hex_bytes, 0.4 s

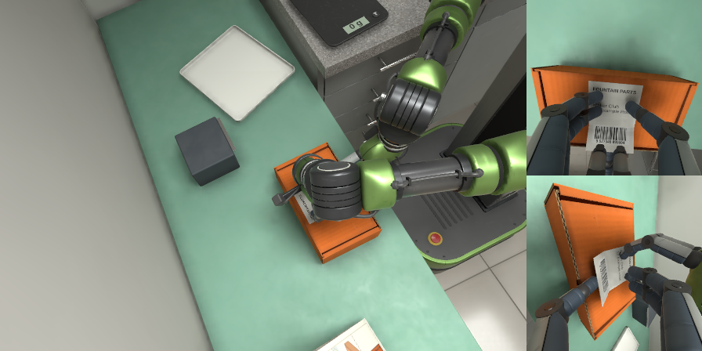R 63 756 294, -64 71 -30, -64 -71 -30, 40, tips 0 -29 146, 12 27 147, -12 27 147. L 3 774 267, -1 100 -1, -42 0 91, 31, tips 0 24 146, 12 -24 147, -12 -24 147. Base. Camera 1656, -12 91 39, 99 13 0

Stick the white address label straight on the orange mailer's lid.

8006E56BC800800800B2680080F8028008008008008008008067FF804800800800BA980080E7FF8008008008008008008058017FF
